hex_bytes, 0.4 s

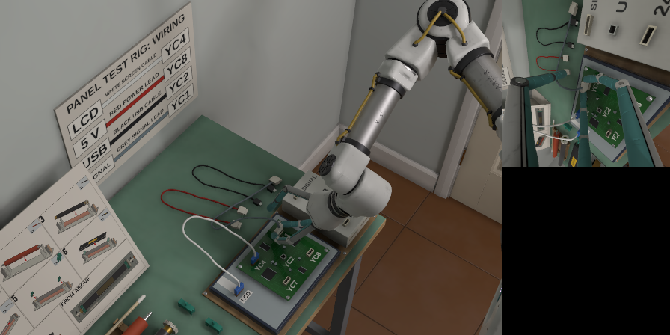R 74 1379 944, -52 81 26, 46 53 -71, 44, tips 0 -51 199, 12 -7 199, -20 4 203. Base. Camera 1437, 0 78 63, 100 0 0

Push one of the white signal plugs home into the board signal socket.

7F58027FA81593D778D53800800800800800800800800800800800800
